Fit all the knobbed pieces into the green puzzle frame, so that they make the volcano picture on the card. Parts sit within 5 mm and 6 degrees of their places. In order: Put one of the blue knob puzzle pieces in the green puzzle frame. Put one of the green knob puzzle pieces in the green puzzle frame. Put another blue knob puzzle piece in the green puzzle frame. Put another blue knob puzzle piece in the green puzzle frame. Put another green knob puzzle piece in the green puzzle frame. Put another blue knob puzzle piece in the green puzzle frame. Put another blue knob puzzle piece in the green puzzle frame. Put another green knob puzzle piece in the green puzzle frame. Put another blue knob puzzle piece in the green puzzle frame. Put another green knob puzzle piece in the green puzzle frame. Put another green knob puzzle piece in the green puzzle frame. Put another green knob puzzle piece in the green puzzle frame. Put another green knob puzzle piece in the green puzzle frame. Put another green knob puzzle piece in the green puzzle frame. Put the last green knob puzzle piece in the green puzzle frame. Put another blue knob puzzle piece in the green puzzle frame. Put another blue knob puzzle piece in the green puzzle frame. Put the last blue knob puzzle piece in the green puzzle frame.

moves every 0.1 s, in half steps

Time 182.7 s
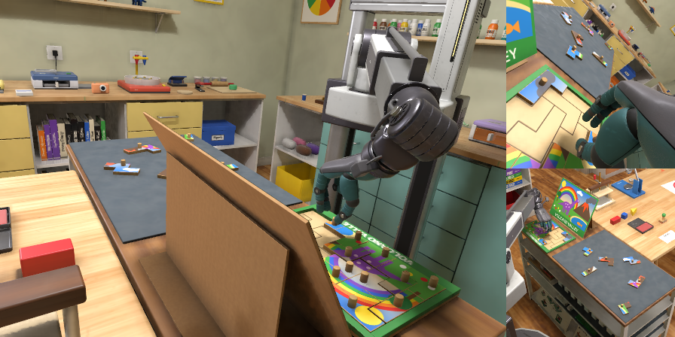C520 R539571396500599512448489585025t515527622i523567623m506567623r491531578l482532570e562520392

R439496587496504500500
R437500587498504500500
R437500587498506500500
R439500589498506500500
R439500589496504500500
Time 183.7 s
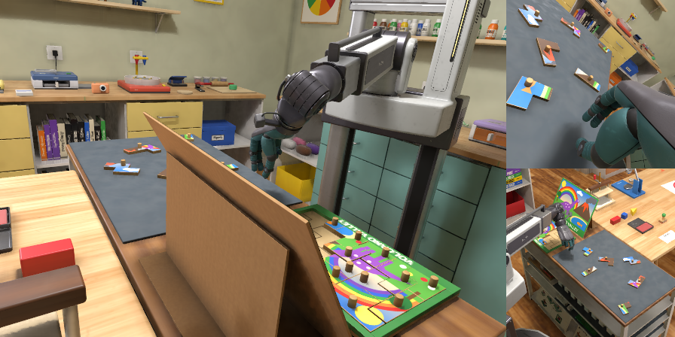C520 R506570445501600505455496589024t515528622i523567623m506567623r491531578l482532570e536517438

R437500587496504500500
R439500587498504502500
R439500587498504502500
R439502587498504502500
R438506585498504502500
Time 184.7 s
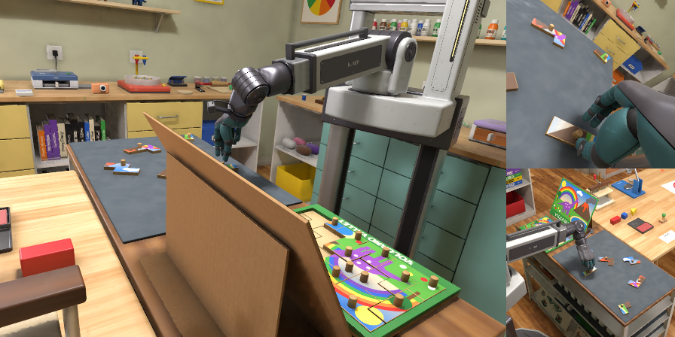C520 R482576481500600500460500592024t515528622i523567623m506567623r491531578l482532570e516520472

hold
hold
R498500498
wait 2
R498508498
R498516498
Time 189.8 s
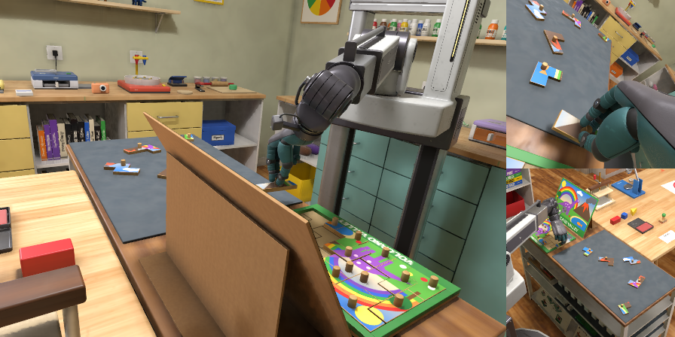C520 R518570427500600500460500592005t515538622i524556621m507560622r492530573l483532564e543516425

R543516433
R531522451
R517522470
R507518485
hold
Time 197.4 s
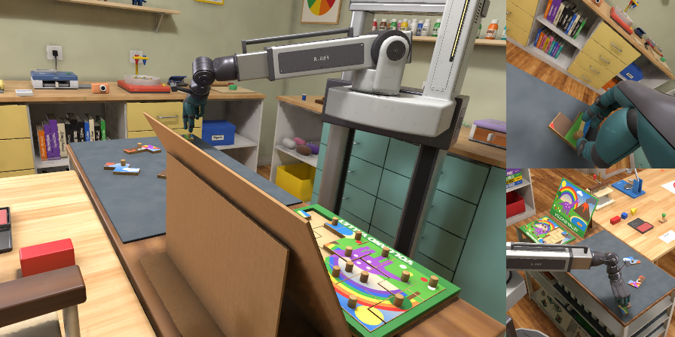C520 R447576549500600500464500593023t515529622i524567623m507567623r492531578l482532570e485521526

hold
hold
R500508498
R502516498
R502522498
R502524498
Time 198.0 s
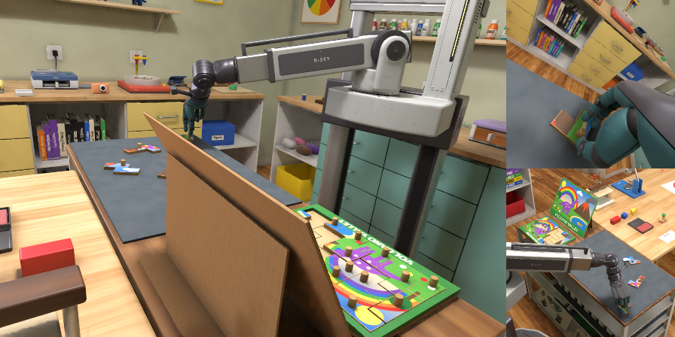C520 R448578549500600500464500593023t515529622i524567623m507567623r492531578l482532570e485523526

R500518498
R500510498
R500506498
hold
R498500498
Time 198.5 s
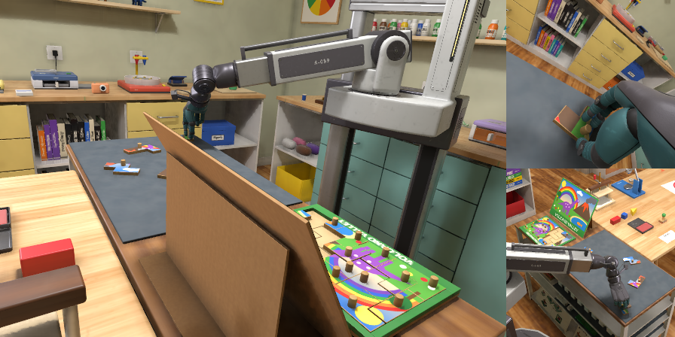C520 R448582549500600500464500593023t515529622i524567623m507567623r492531578l482532570e485526526

hold
Rt500502500m500499500
Rt500505500i500496500m500496500
Rm500496500
Rt500505500i500496500m500496500
Rt500504500i500496499m500495500
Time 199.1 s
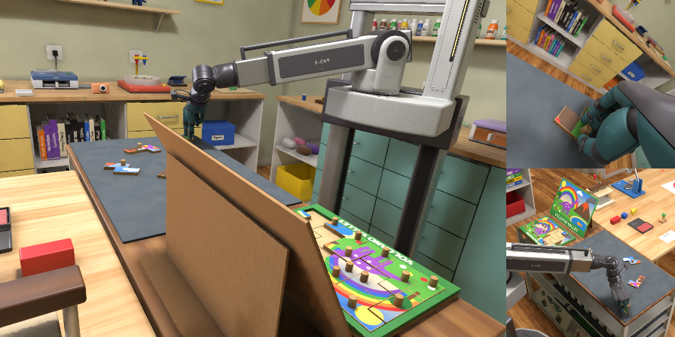C520 R448582549500600500464500593013t515534622i524562623m507562623r492531578l482532570e485526526

Rt500504500i500496499
Rt500504500m500495500
Rt500504500i499500500m500495500
Rt500500499m500499500
Rt500499500m500501500
hold
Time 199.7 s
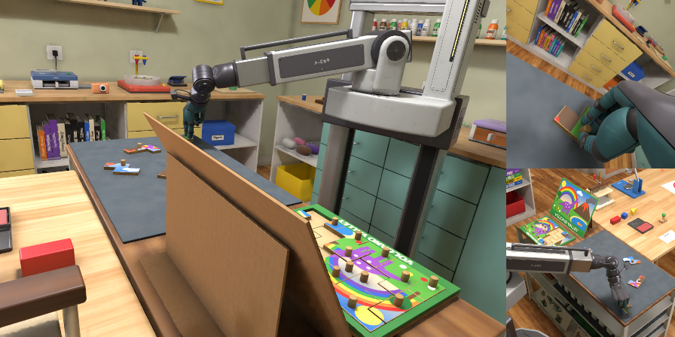C520 R448582549500600500464500593008t515536622i523560622m507558623r492531578l482532570e485526526

hold
Rt501504499i500502501m500497499r500500498l500500499
Rt501505498r500499496l501499497
R500498498l501499497
R500482498m499498499r500499496l501499497
R500466496i500498500r500499496l501500498
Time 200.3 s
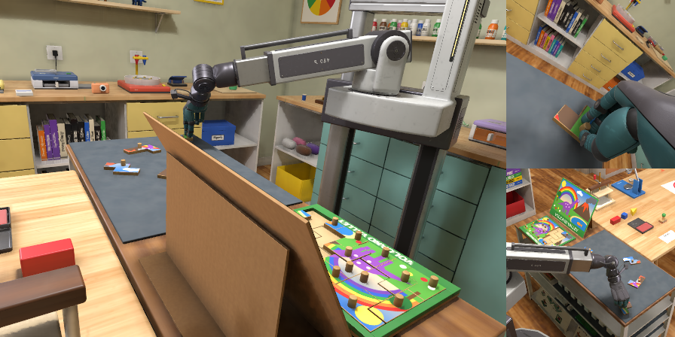C520 R448580549500600500464500593005t516540621i523563623m506556622r492530575l483531567e485524526

R506454481l501500498
R516454460500498500500m500499500r500500497
R527462433500496500500
R537476414500496500500t500501500
R542488403500496500500
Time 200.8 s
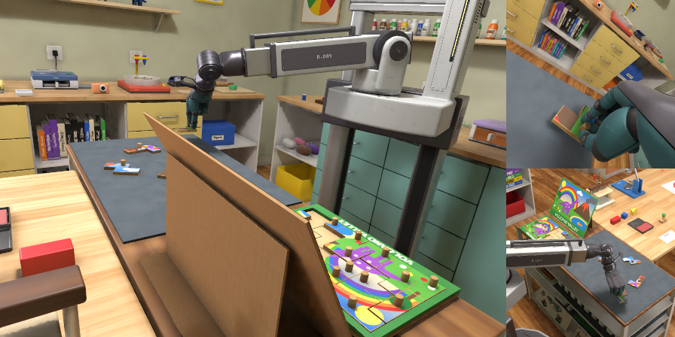C520 R453570536500600500462500593004t516539621i524562623m506555622r492530572l483531564e492516516

R546498401500494500500t500502500
R548502401500494500500m500499500
R548502401498494498500
R548502401498494498500i500498500
R550500402498494498500t500503499m500499500
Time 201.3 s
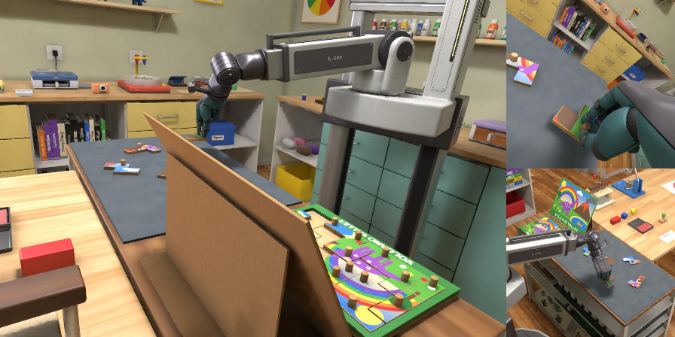C520 R466570510499600500457500590004t515540622i524562623m506554622r492530572l483531564e504516495

R552500402498494498500
R552502404498494498500
R552502404500494500500i499497499
R553500406500496500500t501503499
R555500406498494498500
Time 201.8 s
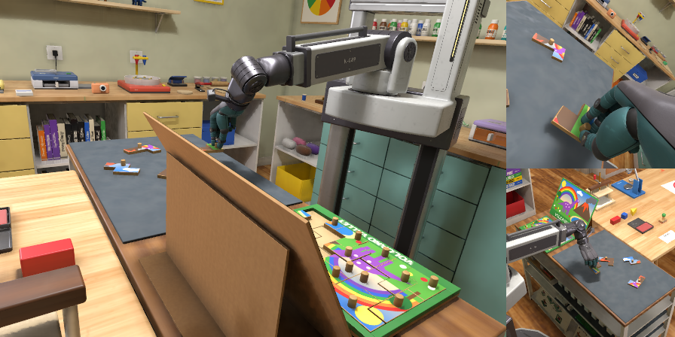C520 R480570484499600500453499588003t515540621i524562623m506554622r492530572l483531564e517516476

R557502406498494498500
R559502407498494498500
R559502407498494498500
R559502409498494498500
R561502409498494498500
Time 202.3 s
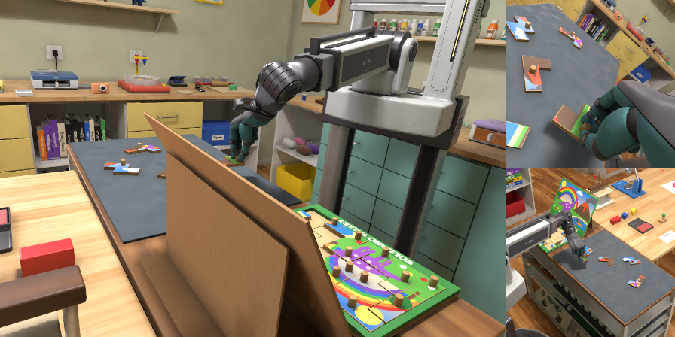C520 R495570460499600499448500585003t515540621i523562622m506554622r492530572l483531564e530516457

R561500411
R563500411500496498500
R563502411500494498500
R565502413498494498500
R566502415498494498500
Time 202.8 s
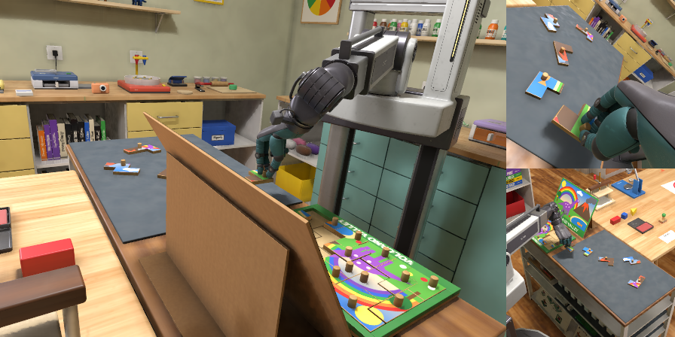C520 R513570436499600499444500583003t515540621i523562622m506554622r492530572l483531564e544516437

R568502415498494498500
R568502415500494498500
R570502416500494498500
R570502418498494498500
R568506421498494498500
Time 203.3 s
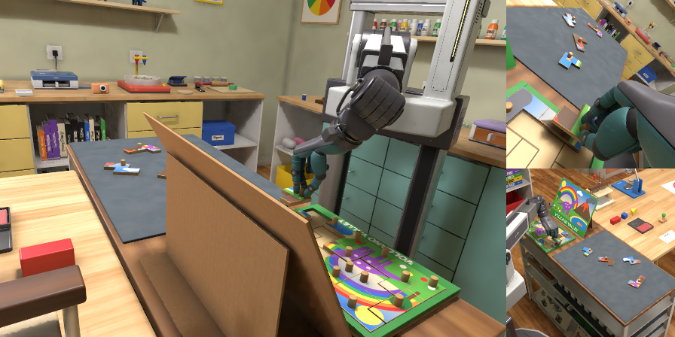C520 R531570414499600499440500580003t515540621i523562622m506554622r492530572l483531564e559516418

R561512429
R552520440498496500500
R534522462
R518522480500498498500
R505514491
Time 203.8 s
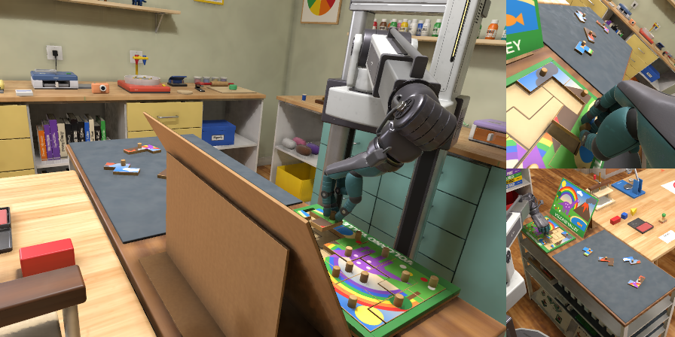C520 R543574400498600499437500578003t515540621i523562622m506554622r492530572l483531564e569520406

hold
Rt502503499m500499499
hold
hold
hold
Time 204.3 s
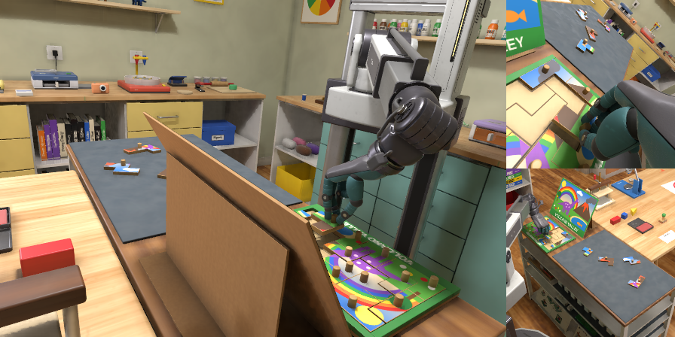C520 R543575400499600498437501578003t516540621i523562622m506553621r492530572l483531564e569521406

hold
R496500502
hold
hold
hold
R502506500498506498500
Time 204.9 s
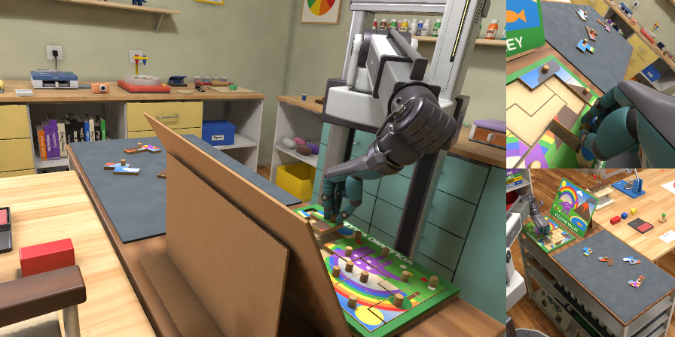C520 R543575400499600498437501578003t516540621i523562622m506553621r492530572l483531564e569521406

R504512500496510498500
R502518500496508498500
R500520500
R498518500
R498514500
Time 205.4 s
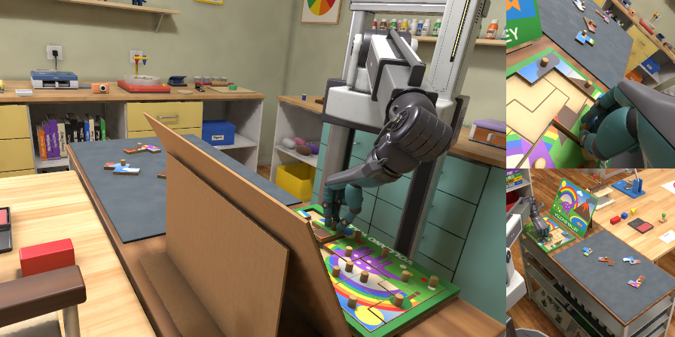C520 R544580400500600496441503581003t516540621i523562622m506553621r492530572l483531564e569524406

R502510500
R506506499
R506504499
R502504500
R498504500
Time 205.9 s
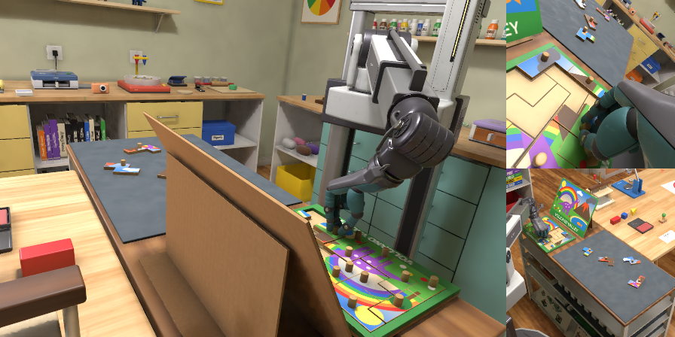C520 R545582400500600496441503581003t516540621i524562622m506553621r492530572l483531564e570526406

hold
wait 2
Rt500501500i500499500
Rt500500499i500499500r500500501
Rt500499500i500501500m500501500r500500501
Rr500500499
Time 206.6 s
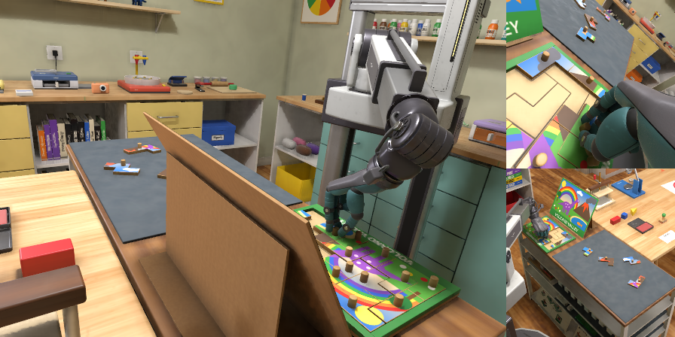C520 R545582400500600496441503581004t516539621i524563623m506553621r492530573l483531564e570526406

Rt500499500i500501500m500502500r500500499
Rt500498500i500502500m500502500
Rt500495500i500505500m500506500l500500501
Rt500491500i500507500m500511501r499501502l500500502
Rr499501503l500500504
Rt500495500m500506501r499501503l500501505
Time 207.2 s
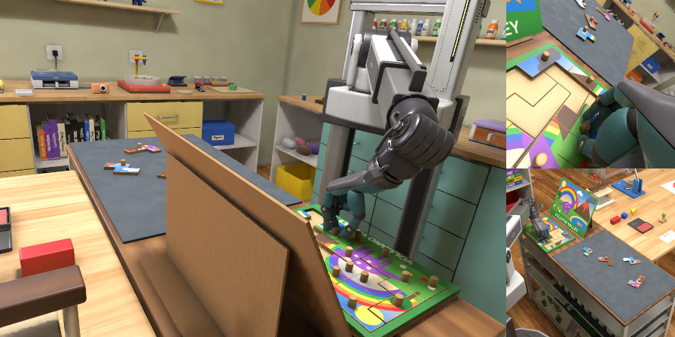C520 R545582400500600496441503581021t516531621i524570623m506564622r492531574l482531566e570526406

Ri500500501r500501503l500501502
Ri500498500m500502500l500501502
R498490500t500499501r500500501l500501502
R498474500i500497499
R486460505502494500500i500498500
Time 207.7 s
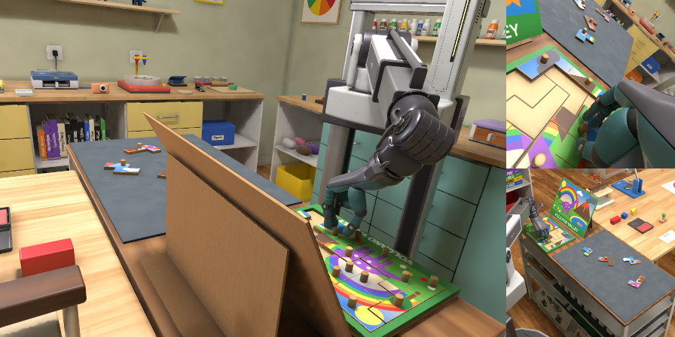C520 R545579400500600496441503581024t515528622i524568623m506567622r492531578l482532570e570524406

R469452515502484500500
R452458525500474500500
R439472534500466500500
R431486537500464500500
R429496537500464502500
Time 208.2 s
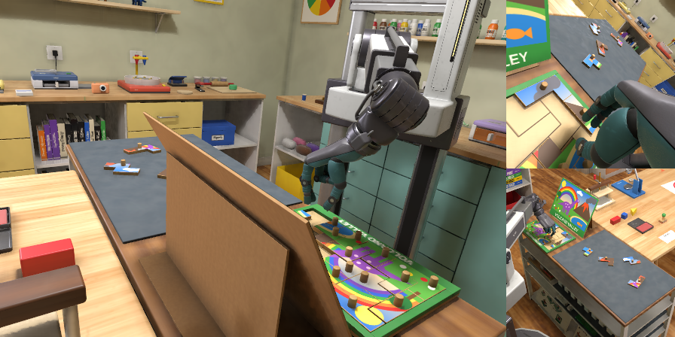C520 R533570407502600497423503564024t515528622i524567623m506567622r491531578l482532570e563516418

R431500535500462502500
R431500537502462502500
R429500537500462502500
R429502537500462502500
R431502537500462502500
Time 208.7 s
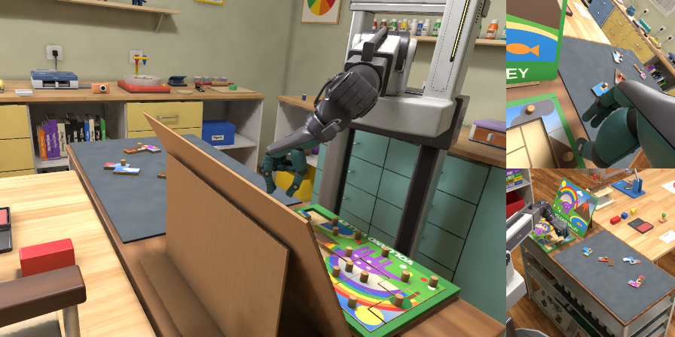C520 R515570417502600498406502534024t515528622i524567623m506567622r491531578l482532570e551516435

R431500537500464502500
R431500537500464502500
R429502537500462502500
R429502537500462502500
R431502537498462502500
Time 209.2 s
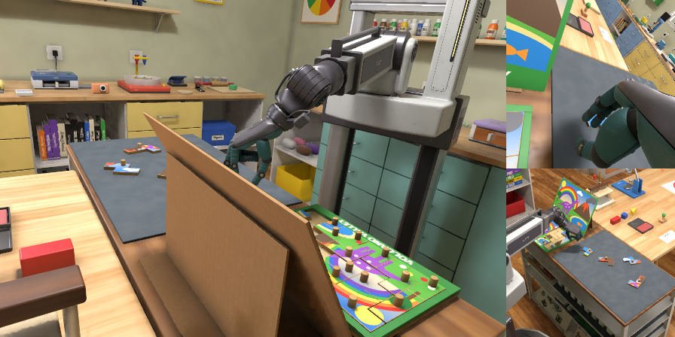C520 R497570427502600500400502500024t515528622i524567623m506567622r491531578l482532570e538515451

R431502537498464502500
R429502537500464502500
R433508533500466502500
R443518530498468502500
R456524523498476502500
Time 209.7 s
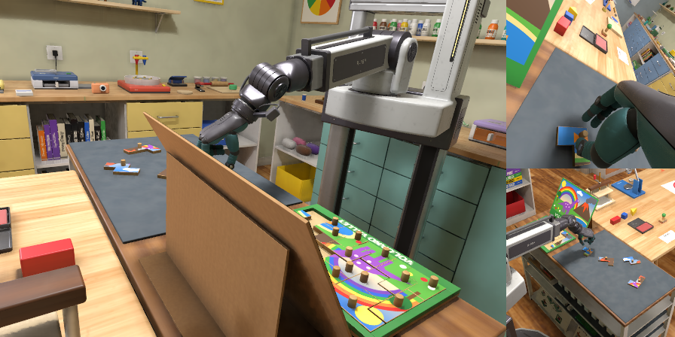C520 R480572437501600500405501467024t515528622i524567623m506567622r491531578l482532570e523517466

R473524515500486502500
R487520507
R494510503500498500500
hold
hold
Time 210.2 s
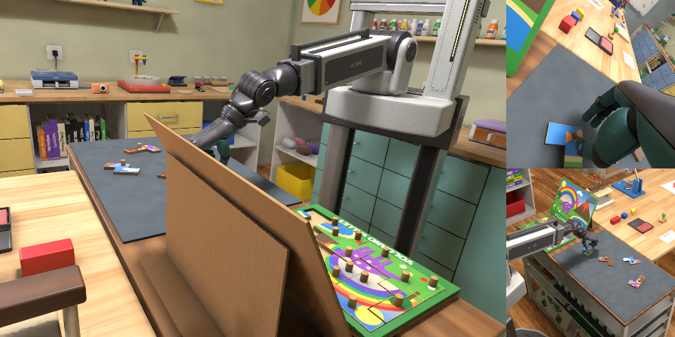C520 R477576439500600500408500461024t515528622i524567623m506567622r491531578l482532570e519520469

hold
hold
hold
R500502498
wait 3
R500508500
R500516500
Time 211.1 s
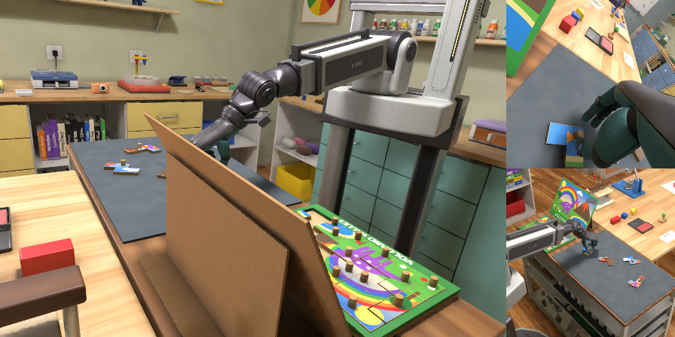C520 R477576439500600500408500461024t515528622i524567623m506567622r491531578l482532570e519521469

R500522500
R500524500
R498518500
R498512500
hold
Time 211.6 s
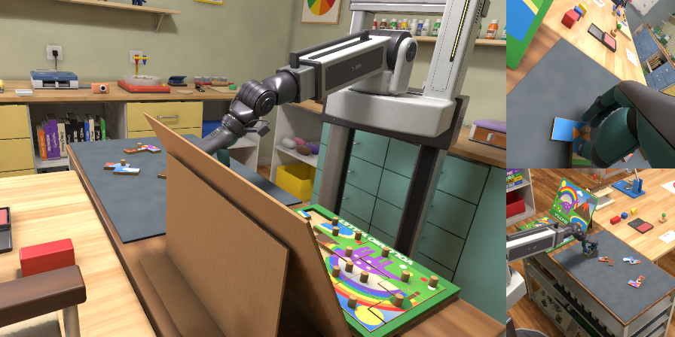C520 R477582439500600500408500461024t515528622i524567623m506567622r491531578l482532570e519525469

hold
hold
Rt500504500i500497500m500498501
R500502498t500506500i500495500m500496501
Rm500496500
Rt500505500i500495500m500494500
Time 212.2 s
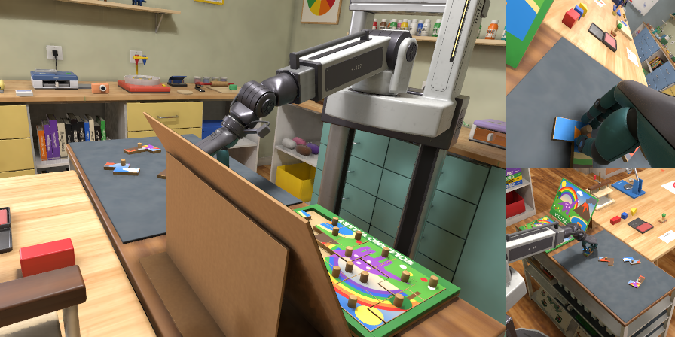C520 R477582439500600500408500461015t515533622i524563623m506564623r491531578l482532570e519525469

Rt500504500i500495499m500494500
Rt499504500i500495499m500495500
Rt499505500i500495499m500494500
Rt500503500i500496499m500494500
Rt500503499i500499500m500498499
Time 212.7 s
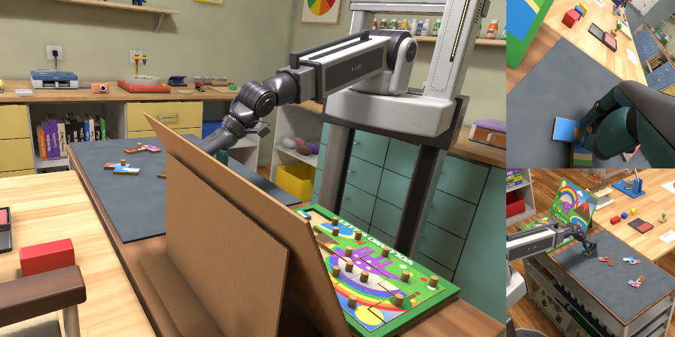C520 R477582439500600500408500461005t515537623i524557622m506557624r491531578l482532570e519525469

Rt501505497m500498498r500499497l501500499
R498492498r500499496l501499497
R498474498i499499500r500499496l501499497
R502458496500494500500t500504499r500499496l501500497
R509448491500486500500
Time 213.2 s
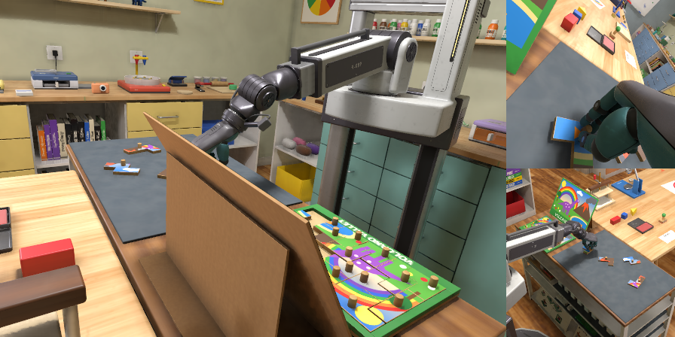C520 R477577438500600500409500460004t515538622i524557622m506557623r492530574l482531566e520521469

R515454486500476500500r500499496l501500498
R520472482500468500500
R522488480500464500500
R524496479500462498500
R524500481500462498500
